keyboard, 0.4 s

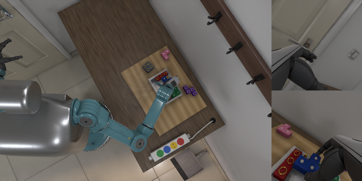R 199 1291 272, -12 97 21, 85 -1 53, 34, tips 15 14 124, 15 80 125, 7 45 63. L -676 1116 419, 78 13 61, 61 7 -79, 96, tips 15 12 123, 21 -106 124, 4 -106 125. Camera 1371, -1 99 16, 100 1 0

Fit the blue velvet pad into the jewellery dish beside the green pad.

R> f8 x15
